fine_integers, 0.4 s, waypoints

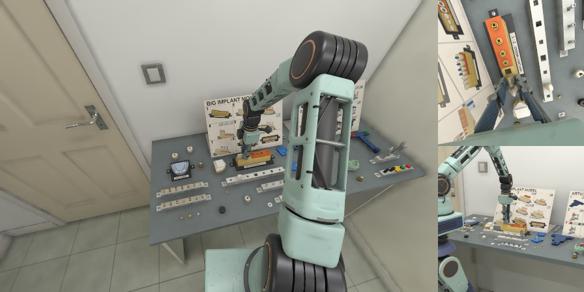R 543 -12 76, 0 1 -100, -98 -20 -1, 25. Base. Camera -1 133 741, 67 -2 -74, -3 -100 0
54306,-1175,7615,-24324,19760,3,2480,0,0,0

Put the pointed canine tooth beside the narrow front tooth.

54356,-1153,8131,-24414,19864,65,2487,16,-6,-1
